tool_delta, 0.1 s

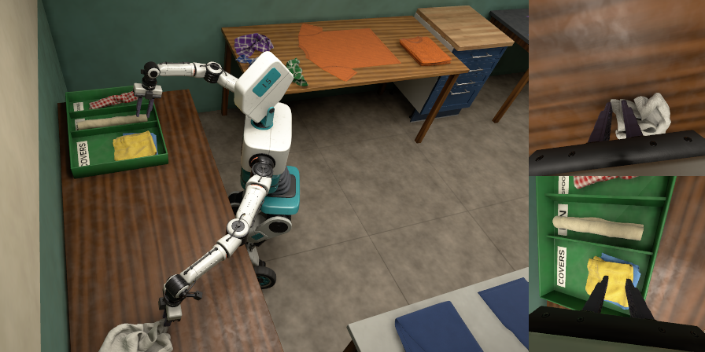R -437 1436 1625, -22 97 -12, 91 25 33, 40. L -174 1571 634, -17 98 -5, 27 0 -96, 22. Base. Camera 1606, 9 74 66, 99 -12 0

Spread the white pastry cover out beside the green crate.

R500500500 L500500502500500500500 B500500500
